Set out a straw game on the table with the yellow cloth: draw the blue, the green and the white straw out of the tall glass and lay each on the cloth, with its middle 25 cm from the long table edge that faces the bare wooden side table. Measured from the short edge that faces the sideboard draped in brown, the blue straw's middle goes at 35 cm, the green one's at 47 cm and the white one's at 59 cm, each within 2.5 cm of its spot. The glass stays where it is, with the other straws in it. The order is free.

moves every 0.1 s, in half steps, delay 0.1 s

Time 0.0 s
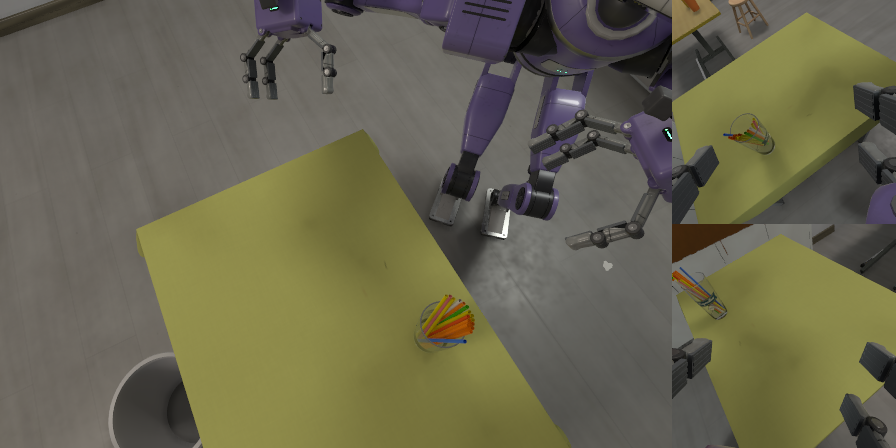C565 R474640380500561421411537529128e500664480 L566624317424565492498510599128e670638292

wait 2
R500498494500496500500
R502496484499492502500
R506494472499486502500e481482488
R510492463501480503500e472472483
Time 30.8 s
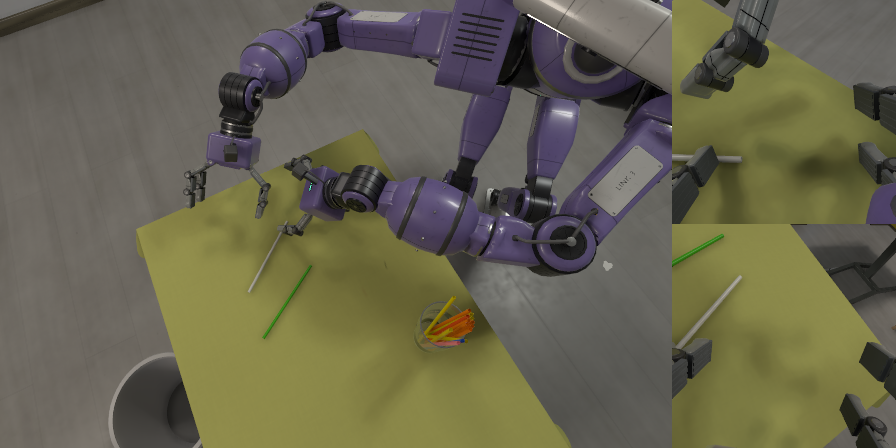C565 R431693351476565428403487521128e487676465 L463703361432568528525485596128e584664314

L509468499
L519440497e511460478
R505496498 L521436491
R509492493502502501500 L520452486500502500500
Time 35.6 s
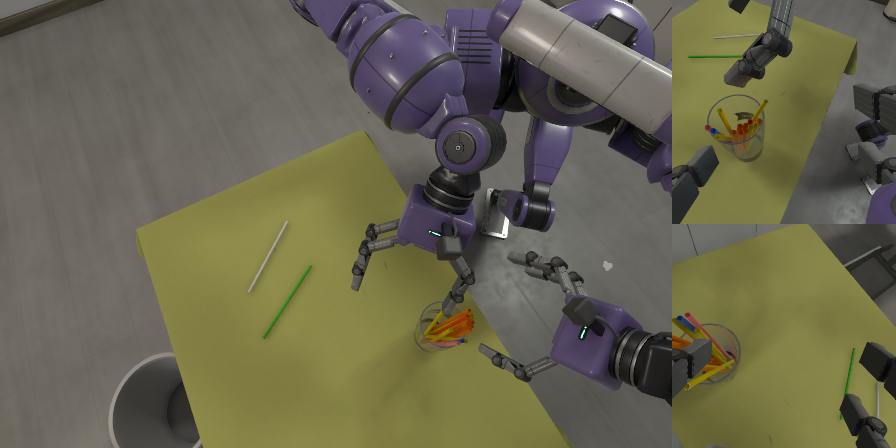C565 R517654293469577444408490537128e491602399 L554655288445567550548477585128e651664281

R520552482497502490500e497510475 L489538489501508498500
R516540487e492516476 L487530495
R511528489499500497500e495510479 L487520501498502499500
R506520490 L487514506
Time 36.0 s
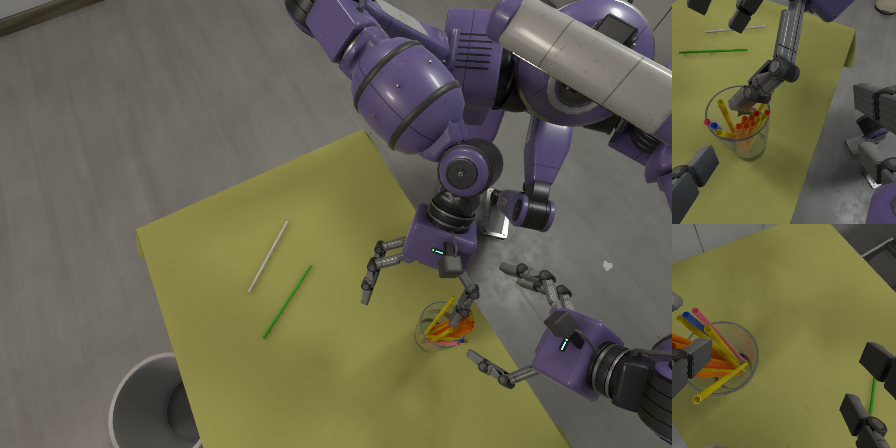C565 R521664290472578443408495538128e491604394 L552663286448568552552476582128e648667282

R501510487 L489506506500500500500
R495504485e498508489 L493502508
R496500483e494512487 L498498510
R495500485e494512489 L502498511
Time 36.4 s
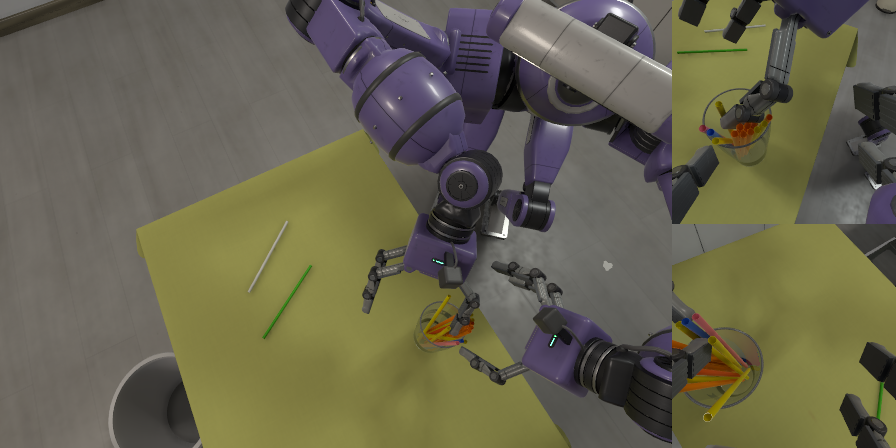C565 R521666287473578443408495538128e491604391 L550664288448568552552476582128e647668282

R500500489 L502498507
R507502494 L499500504
R508500497 L499498502
R504494500 L500492500
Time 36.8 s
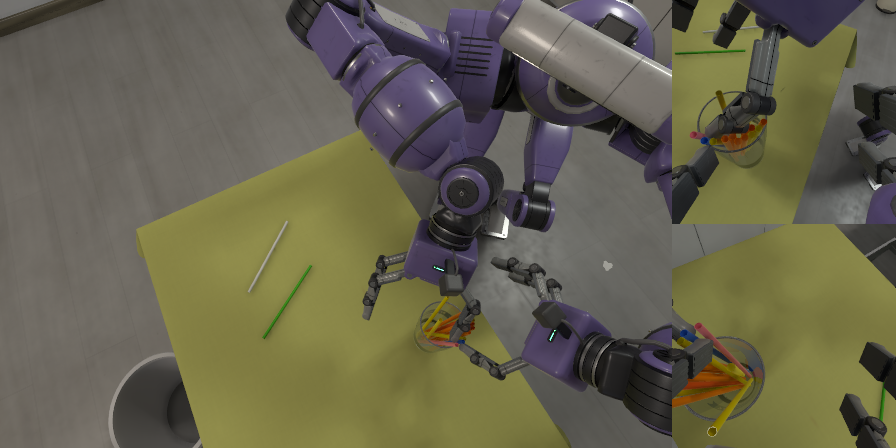C565 R522666285473578443408495538128e491605389 L550663289448568552552476582128e648668282

R504480500 L503478499
R505466498 L506466500
R509454495 L509454499
R510444491 L511444498
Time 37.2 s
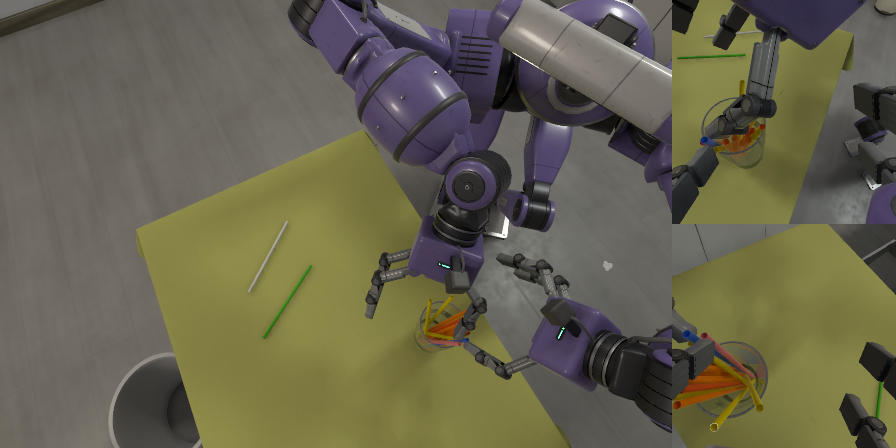C565 R523661284473578443408495538127e492604389 L551658289449568552552476582128e647666281

R510434491e507494492 L515434500
R510432491e506498490 L515432500
R507458494e507496492 L508458501
L502486501
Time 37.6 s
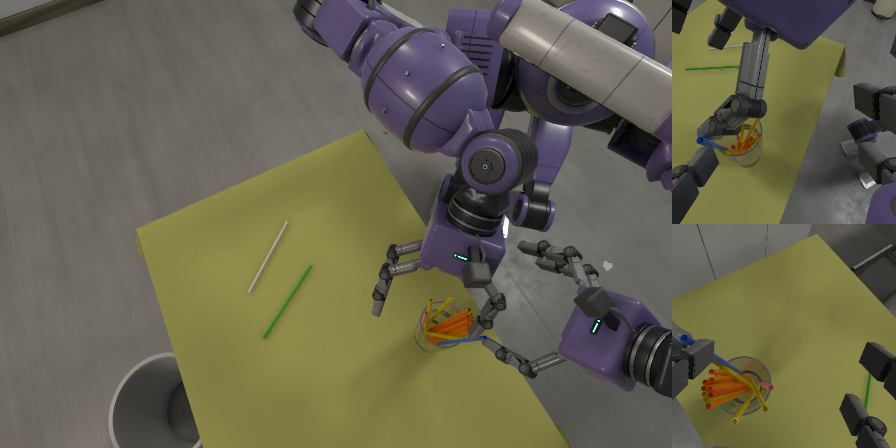C565 R525647283473578443408495538128e494602388 L554644289448568552552476582128e646657281

hold
hold
R500500500
hold
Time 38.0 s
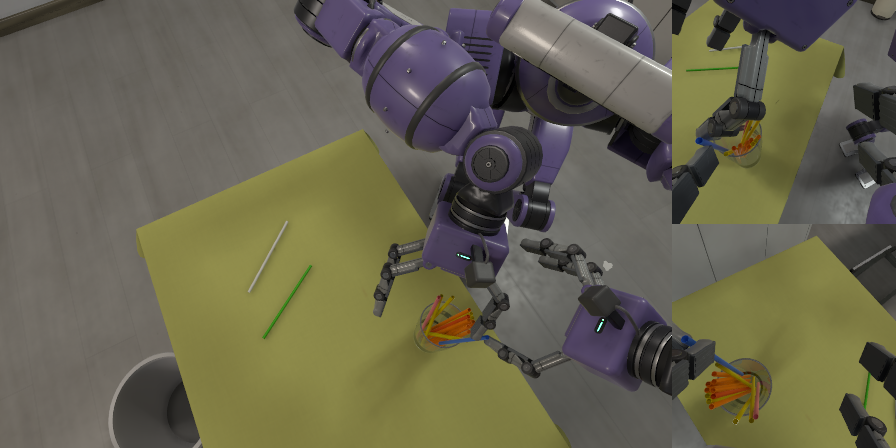C565 R525647282473578443408495538128e495602388 L554644289448568552552476582128e645656281

L500502500
hold
R513476510491498505500 L514484514491498505500
R533442526479494511500 L532458534479494511500
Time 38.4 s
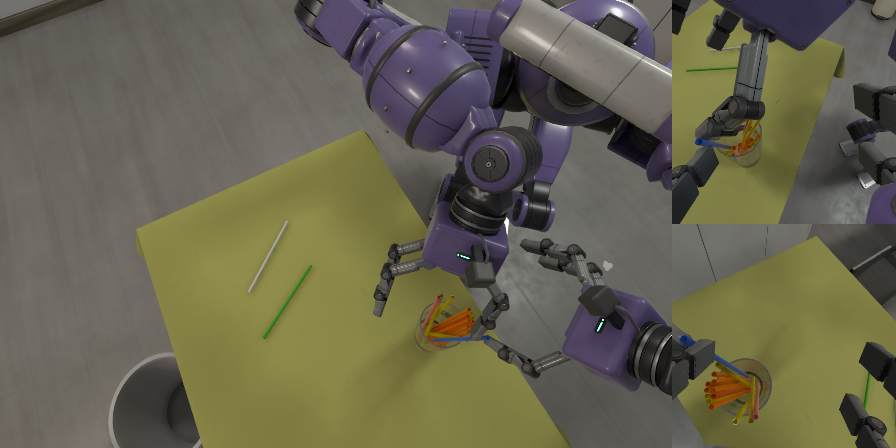C565 R525646282472577443408495538127e495602388 L554644289448568552552477582128e645656281

R542420536471492514500 L540442546471492514500
R535420537470490516500 L531442547470490516500
R508440523473488513500 L504456534474488511500
R479456511476486508500 L473466524476486506500
